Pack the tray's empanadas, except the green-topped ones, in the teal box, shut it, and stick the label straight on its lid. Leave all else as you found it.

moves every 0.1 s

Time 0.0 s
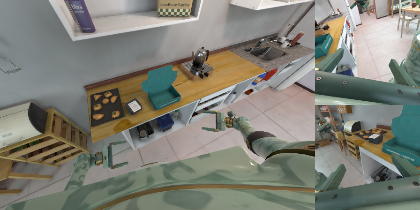C554 R576660335407523528524484596110e594600276 L451674287593527526513543411110e421616219 E487553

hold
E510499
E535497
E569495
E600493
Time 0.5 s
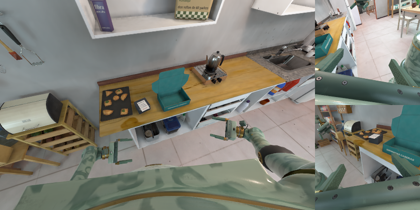C553 R592660320413523543540484590110e600601258 L462675294596527510498543410110e420616232 E497552

E617491
E616491
E597492
E563495
hold
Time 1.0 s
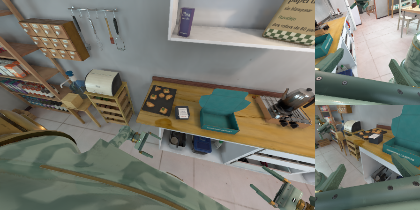C551 R625661261445523581579484558110e601601203 L498675303589527462454543423110e431617269 E527550

hold
hold
hold
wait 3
L500500500501500500500
L500499502505502499500
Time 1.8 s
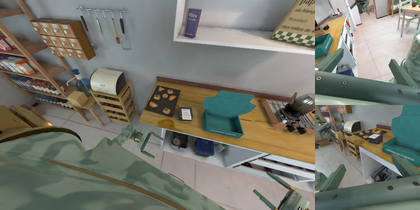C551 R625661258447523582581484556110e601601201 L500675303587527460452544424110e432617270 E528550

L499498505510504499500
L499498509515506499500
L499497511520509498500
L499496514525511497500e496498510
L499495517530514496500e494497512
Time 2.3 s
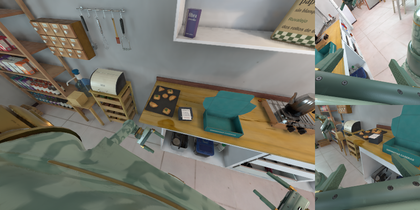C551 R625661258447523582581484556110e601601201 L500674308583538458445569453110e431617273 E528550

L498494520534517495500e494497513
L498492523538520495500e495496513
L498490526541522495500e494495514
L499488528544525494500e494495515
L498486530547529494500e493495515
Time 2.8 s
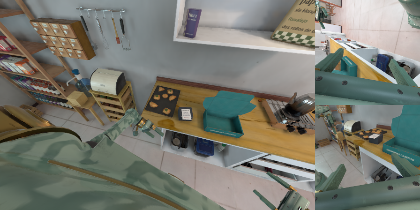C551 R625661258447523582581484557110e601601201 L499669322571559463452580536110e428614280 E528550

L498483532549532495500e493494516
L499480534550534496500e493493517
L499477535550537497500e493492517
L500473535550539499500e493491517
L501470535550540500500e492490517
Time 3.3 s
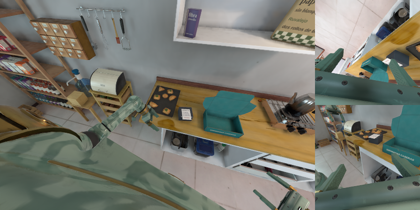C551 R625661258447523582581484556110e601601201 L499657340558580485509512599110e425610289 E528550

L501467534550541502500
L502465531549541505500
L503462529548541507500
L504461526545539509500
L504459523543538510500
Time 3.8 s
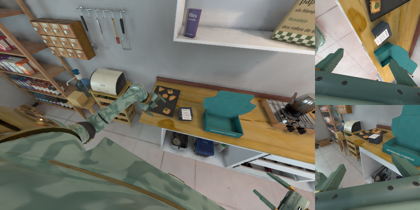C551 R625661258447523582581484557110e601601201 L501638356551584518573447543110e421605298 E528550

L504459519541536512500e493490512
L505461516539533513500e494492510
L505462512536530513500e494491509
L505464509533527513500e494491508
L505467507530524512500e495492507
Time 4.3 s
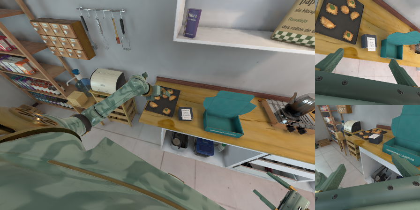C551 R625661258447523582581484557110e601601201 L504618363551574543585465461110e417599304 E528550

L504471505526520512500e495493506
L503475503522516510500e496494505
L503479502519513509500e496495504
L502484501514510507500e497497503
L501488500510507505500e498497502
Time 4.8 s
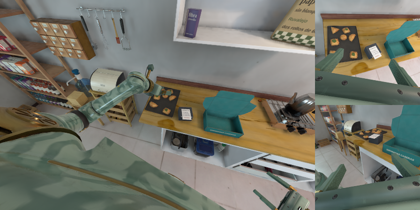C551 R625661258447523582581484557110e601601201 L505606365553565554574497432110e415596307 E528550

L501493500505504502500e498499501
L500497500502502501500
hold
hold
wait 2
R500500500501499497500
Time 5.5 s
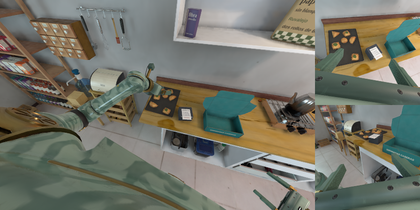C551 R625661258447523582581484557110e600601201 L506605365553564555572500430110e415595307 E528550

R501500500502496492500
R502500500503493487500
R503500501504491481500
R504501501505488476500
R505500501507484472500
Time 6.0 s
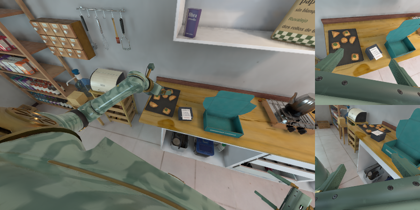C551 R627661258444534576564459565110e600601199 L506605365553565555572500430110e415595307 E528550

R507500502508481467500
R508500503510478463500
R509499504512474460500e503496491
R511497505513469458500e504493490
R511495506513466456500e503496490
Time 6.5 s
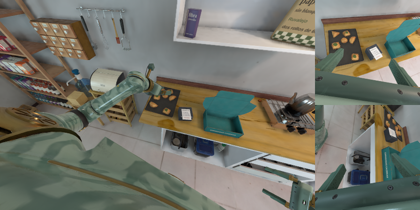C551 R631661260447561559490426567110e602600195 L506605365553564555572500430110e415596307 E528550

R512491509514462454500e502498489
R511488511515459453500e502497489
R511484514515456453500e502496488
R509480517514454453500e502496489
R505477519514453453500e502496489
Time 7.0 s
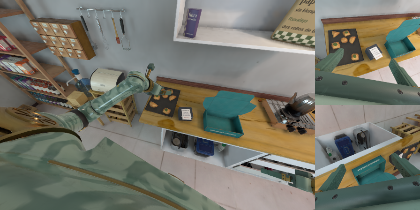C551 R637654267473585546405468505110e603598189 L506605365553565555572500430110e415596307 E528550

R501473521513452454500e502495489
R497469522511452456500e502496490
R493467523510454458500e502496491
R489465523509457459500
R485465522508460461500
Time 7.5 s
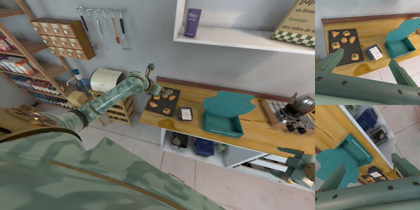C551 R635638279504585552443545431110e604596184 L506605365553564555572500430110e415596307 E528550

R482466520507463464500
R480467517507467467500
R480469514506472471500e500498494
R481473512505477476500e499499496
R483478509505481481500e500499496
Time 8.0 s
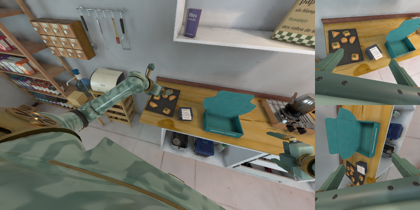C551 R625621288517572567521564426110e604594180 L506605365553564555572500430110e415596307 E528550

R486483507504486485500
R491489504502491490500
R496494502501495495500
hold
hold
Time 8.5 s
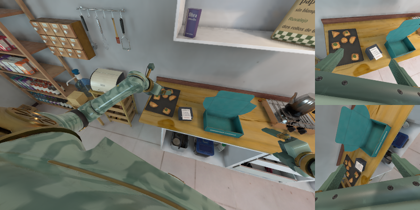C551 R621615290518567572543561433110e605593179 L506605365553564555572500430110e415595307 E528550

hold
B502501496
B505504487
B509507476
B514509465
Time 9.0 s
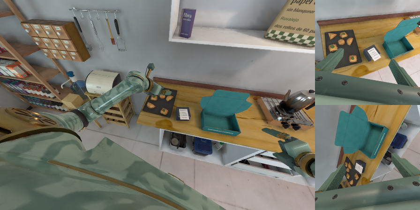C551 R621615290518567572542561433110e605593180 L506605365553564555572500430110e415596308 E528550

R499500502 B519512455
B522514446
B525516439
B528517432
B530518426
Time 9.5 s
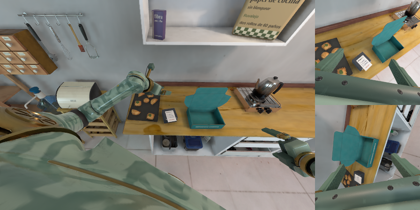C551 R621615290518567572542561433110e605593180 L506605365553564555572500430110e415595307 E528550

B532519423
R501500500 B533520421
B533520421
B532520422
B530519426
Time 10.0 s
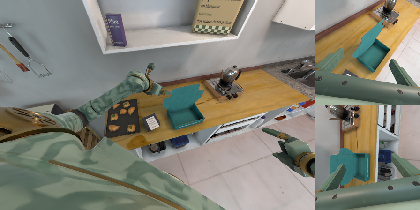C551 R621615289518567572542561433110e607593180 L506605365553565555572500430110e413595303 E528550

B529518429
B527516435
B523515443
B520513451
B516510461
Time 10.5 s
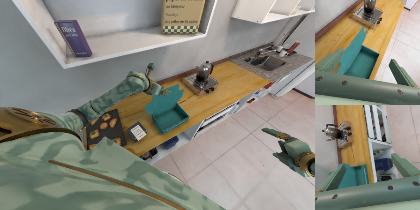C551 R621615289518567572542561433110e606593179 L506605365553565555572500430110e414595304 E528550

B512507471
B507505482
B503503492
hold
hold
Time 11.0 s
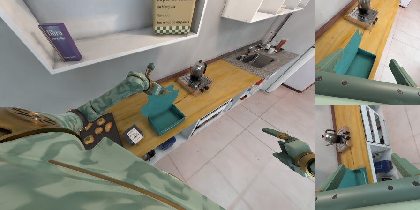C551 R621615290518567572542561433110e605593179 L506605365553565555572500430110e415595307 E528550

hold
hold
hold
R500501500 L500501500
R499503499e506496498 L500503499e495497505
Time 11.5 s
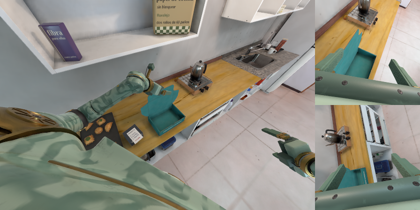C551 R621616290518567572542561433110e605593179 L506605365553565555572500430110e415595307 E528550

R499507499e512494497 L500507499e492496509
R500512500e513497498 L500511500e491499509
R501516500e511502498 L500516500e493505507
R501519500e510506498 L500520500e493508507
R500523499e508510499 L500523499e494511506
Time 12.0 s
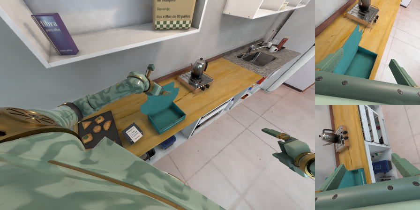C551 R621616290518567572542561433110e610584178 L505606365553565555572500431110e411588311 E528550

R499526499e507512499 L500525499e495513504
R500524500e506513500 L500525500500501500500e496514503
R500521500e505513500 L500522500e497514504
R500520500e505513500 L500520500e497515504
R500520500e504514500 L500520499e498516503
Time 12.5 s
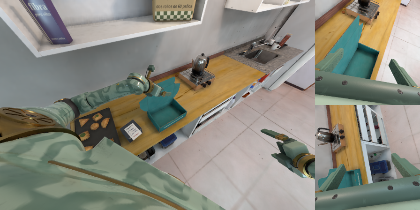C551 R621617289518567572542561433110e613580177 L505607365553564555572500430110e409584313 E528550

R500519500e504515500 L500519499e499516503
R500520499e504515500 L500520500e498516503
R499522499e504516500 L500521500e498517503
R499521500e504516501 L500521500e499517503
R500521500e503516501 L500521499e499517503
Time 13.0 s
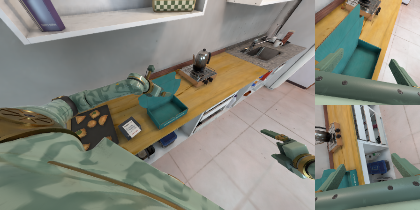C551 R620617289518567572542561433110e615577177 L505607364553565555572500430110e408582314 E528550

R500520500e503516501 L500520499e499517503
R500522500e503517501 L500522499e499518503
R500521500e503517501 L500521500e499518503
R500521499e503516500 L500521500e499518503
R500520499e503516500 L500520500e499518503
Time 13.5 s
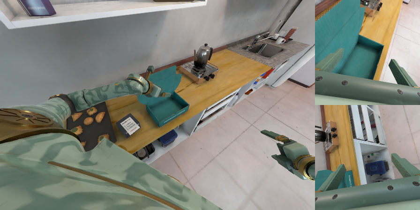C551 R620617288518567572542561433110e616575176 L505607363553565555572500430110e407580315 E528550

R500521500e503517501 L500521500e499518503
R500521500e503517501 L500521500e499518503
R500521500e503517501 L500522500e499518503
R500521500e503516501 L500521500e499518503
R499520500e503516501 L499520499e499518503
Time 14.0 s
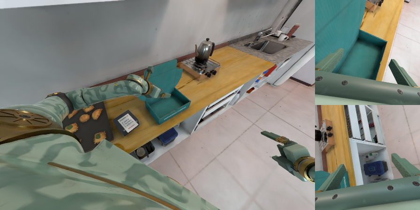C551 R619617287518567572542561433110e617572176 L504607362553565555572500430110e405578315 E528550

R499521500e503516501 L500521499e499518503
R500521499e503516501 L500521500e499518503
R500520499e504515501 L500520500e499518503
R500521500e504515502 L500521499e499517504
R500520500e504515502 L500520499e499517504
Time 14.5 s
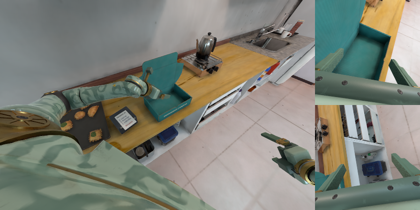C551 R618617285517567572542561433110e618570175 L503607360553565555572500430110e404577315 E528550

R500519500e504515502 L500519500e499517504
R499516500e505513501 L500517500e499516505
R500512500e505509501 L500512500e499512505
R500508499e504504501 L500508500e499507503
R500504499e502500501 Le499501502
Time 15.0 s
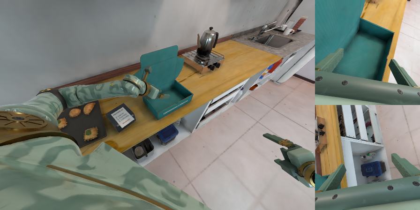C551 R617615283517567572542561433110e619566173 L502605359553564555572500431110e402575315 E528550

L499501499
hold
L500501499
hold
L500500500500500500468
L497501500499497500500
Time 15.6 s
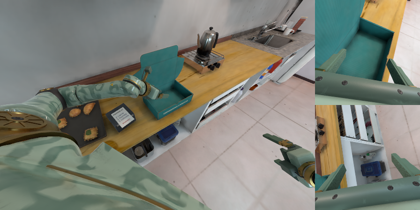C551 R617615283517567572542561433110e620565173 L502605359553565555572500431083e402574316 E528550

L492503500497492501500
L485506501497487502500
L479508501497484502500
L475509501497482502500
L473509501498482502500
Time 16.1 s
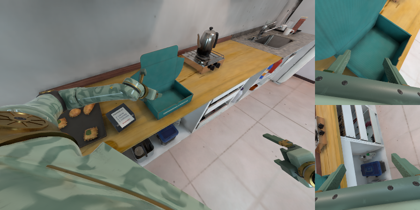C551 R617615283517567572542561433110e620565173 L493608359537569563586500450078e402576314 E528550

L472508500498482502500
L470507500499481501500
L469507500500481501500
L467507500500481501500
L465506500500481501500
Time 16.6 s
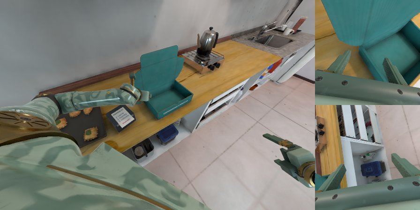C551 R617615283517567572542561433110e620565173 L475612359510570571599501485078e399577311 E528550

L463505499500482501500
L461504498501482500500
L460503498501481500500
L457502498501481500500
L455501498501481500500
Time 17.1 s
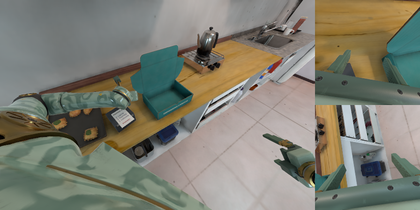C551 R617615283517567572542561433110e619565173 L454614358485569571598501519078e392573307 E528550

L452500497502482499500
L450500495502482499500
L448500495501482499500
L447501494500481499500
L446503493500481499500
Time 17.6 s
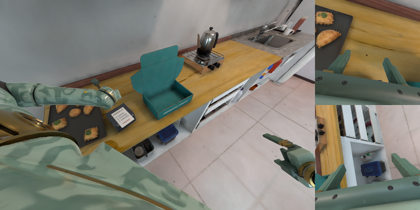C551 R617615283517567572542561433110e620565173 L426614356463567565586498551078e381555303 E528550

L446504492500482499500
L446505491500482500500
L446507491499481500500
L446509490499481500500
L447509489499482501500
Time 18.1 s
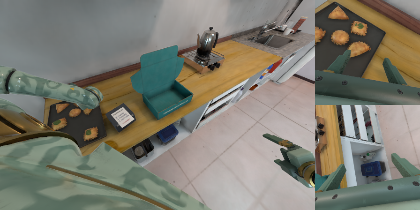C551 R617615283517567572542561433110e620565173 L397617352444567549564497577078e379534301 E528550

L448510488499482502500
L449511489499481502500
L456510490499483502500
L465508492499486502500
L478505494499491502500
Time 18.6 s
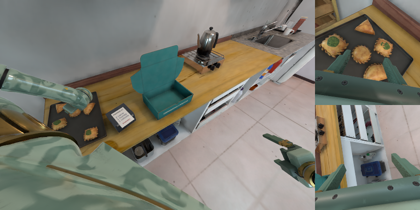C551 R617615283517567572542561433110e620565173 L374622347430565530539500592078e379529301 E528550

L492502497
L499500499
hold
hold
L495507501
L486519502
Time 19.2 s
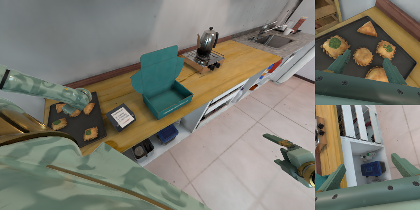C551 R617615283517567572542561433110e619565173 L372623347429564529538500593078e379531301 E528550

L482525503
L485526503
L490523502
L494520501
L497513501
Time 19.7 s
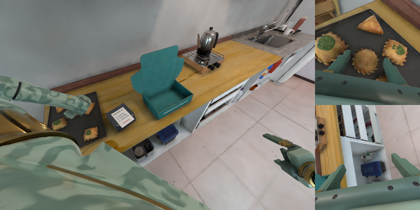C551 R617615283517567572542561433110e620565173 L365636348429564529538500593078e378541301 E528550

hold
L500501500500500500497
L500500500501500499496
hold
L500500500500500500497
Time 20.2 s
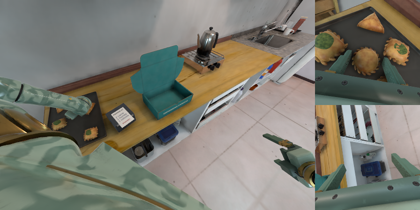C551 R617615283517567572542561433110e619565173 L365637349429564529538500593074e378542301 E528550

hold
L500500500500500500497
hold
L500500500500500499497
hold
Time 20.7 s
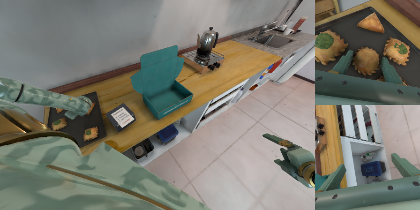C551 R617615283517567572542561433110e620565173 L365637349429564529538500593067e378542301 E528550

hold
hold
L500500500501500500497
L500500500501500500496
L500500500500500500508
hold
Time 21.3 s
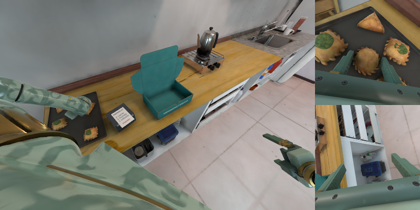C551 R617615283517567572542561433110e620565173 L365637349429564529538500593064e378542301 E528550

hold
hold
L500487500
L501474500
L508466501498502498500
L518467503496505495500
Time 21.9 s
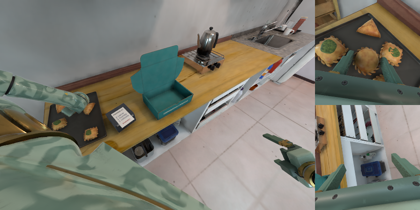C551 R617615283517567572542561433110e620565173 L366628349430566529539500592065e379533301 E528550

L535475507494508492500e501475495
L549484509493511490500
L555490509493512489500
L557493507494513489500
L558494504495513491500
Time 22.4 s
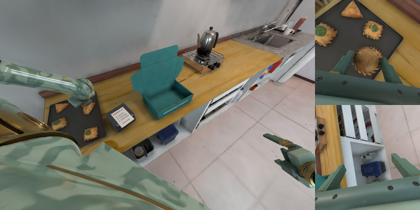C551 R617615283517567572542561433110e620565173 L388619352447579531554503584065e379526300 E528550

L559493502497513492500
L558492501499513493500
L557491500501513495500
L556490498502513496500
L556489498503512497500
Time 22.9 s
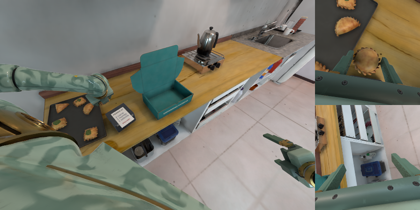C551 R617615283517567572542561433110e620565173 L422615352467585540574498567065e379541302 E528550

L556489498504512498500
L556489499504511499500
L556490500504511500500
L556490503505511501500
L556491506505510501500
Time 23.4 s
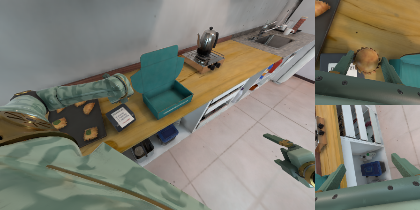C551 R617615283518567572542561433110e620565173 L449611351477583550586493551065e394573309 E528550

L555492510505509502500
L553494515505508502500
L551497520504507502500
L549499526503506503500
L546501530502505503500
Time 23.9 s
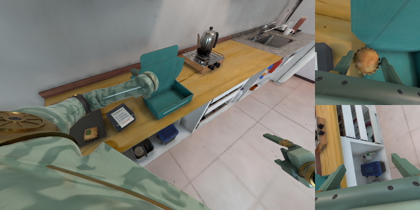C551 R617615283518567572542561433110e620565173 L481608361482578560593494536065e422586319 E528550

L543503533501504503500
L539505535501503503500
L532505533500503503500
L524504527500502502500
L512503516
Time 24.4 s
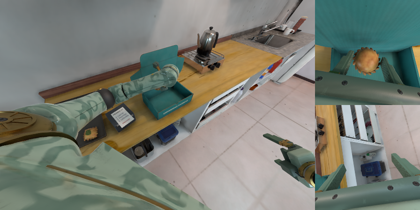C551 R617615283517567572542561433110e619565173 L501610377480577561595500531065e443583325 E528550

hold
L498501501
R499499500
L499502500
L500513499
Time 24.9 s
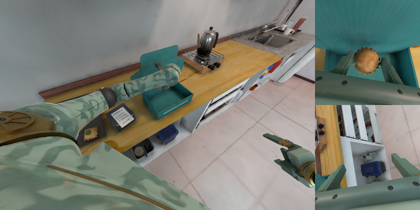C551 R617615283517567572542561433110e619565173 L502611379481577561595500531065e444582325 E528550

L500525497500501500500
L500536497
L500541498
L501542498
L501537499
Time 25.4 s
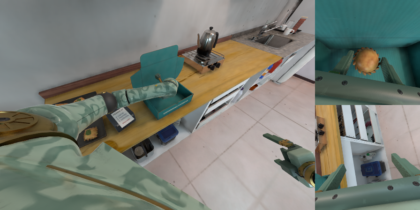C551 R617615283517567572542561433110e620565173 L502630378481577561595500530065e444587322 E528550

L500528499
L500517499
L500507499
L500502499500500500512
hold
